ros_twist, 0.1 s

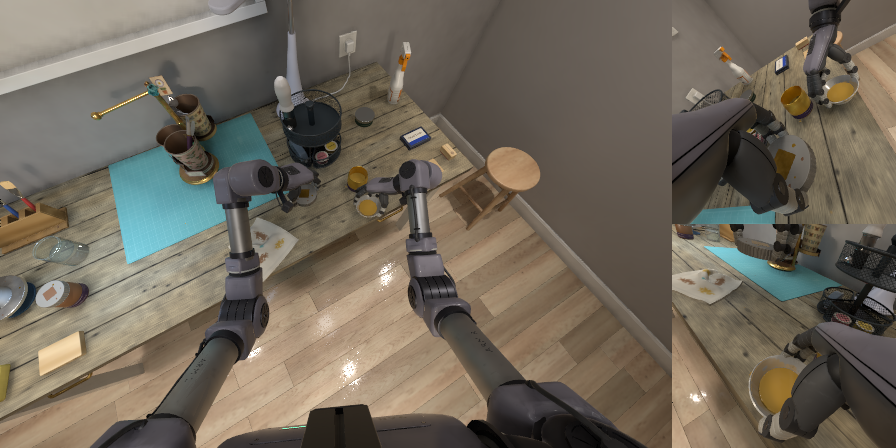R 544 -146 43, -29 23 -93, 62 79 0, 74, tips 15 4 124, 25 95 126, 5 91 126, -12 43 55, -28 40 51. L 553 62 150, 0 0 -100, -68 73 0, 67, tips 15 -6 124, 24 -87 125, 5 -89 125, -12 -43 56, -28 -40 51. Base. Camera 216 -5 754, 36 -3 -93, -8 -100 0

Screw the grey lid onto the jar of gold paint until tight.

right_twist: {linear: {x: -0.001, y: -0.004, z: -0.047}, angular: {x: 0.00, y: 0.00, z: 0.00}}
right_gripper: {position: 0.059}
right_thumb: {thumb_x: 0.000, thumb_y: 0.000, thumb_z: 0.000}
right_index: {index_x: 0.000, index_y: 0.000, index_z: 0.000}
right_middle: {middle_x: 0.000, middle_y: 0.000, middle_z: 0.000}
right_ring: {ring_x: 0.000, ring_y: 0.000, ring_z: 0.000}
right_little: {little_x: 0.000, little_y: 0.000, little_z: 0.000}
left_twist: {linear: {x: 0.000, y: 0.000, z: 0.000}, angular: {x: 0.00, y: 0.00, z: 0.00}}
left_gripper: {position: 0.052}
left_thumb: {thumb_x: 0.000, thumb_y: 0.000, thumb_z: 0.000}
left_index: {index_x: 0.000, index_y: 0.010, index_z: 0.000}
left_middle: {middle_x: 0.000, middle_y: 0.000, middle_z: 0.000}
left_ring: {ring_x: 0.000, ring_y: 0.000, ring_z: 0.000}
left_little: {little_x: 0.000, little_y: 0.000, little_z: 0.000}
cmd_vel: {linear: {x: 0.000, y: 0.000}, angular: {z: 0.00}}
